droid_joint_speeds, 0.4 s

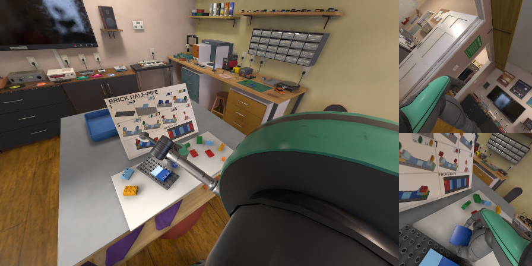R joints 3 20 -5 116 -17 -103 85, 428 -350 44, 17 3 -99, 16 -99 0, 26, tips 15 18 124, 16 75 125, 7 43 65, -10 40 58, -21 40 52. L joints -24 12 80 143 95 -53 50, 281 449 426, 84 -54 -2, -53 -82 -22, 96, tips 15 12 123, 21 -106 124, 4 -106 125, -13 -107 122, -28 -104 102. Torso joints 325. Base. Head -51 36. Camera 77 -68 554, 48 -63 -62, -78 -63 4

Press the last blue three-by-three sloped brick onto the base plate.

[-0.14, 0.18, 0.06, 0.14, 0.36, 0.35, -0.46, 0.88, 0.000, 0.000, 0.000, 0.000, 0.000, 0.000, 0.000, 0.003, -0.001, 0.000, 0.000, 0.000, -0.001, 0.003, -0.003, 0.00, 0.00, 0.00, 0.00, 0.00, 0.00, 0.00, 0.00, 0.000, 0.000, 0.000, 0.000, 0.000, 0.000, 0.000, 0.000, 0.000, 0.000, 0.000, 0.000, 0.000, 0.000, 0.000, 0.000, 0.000, 0.000, 0.000, 0.00, 0.00]
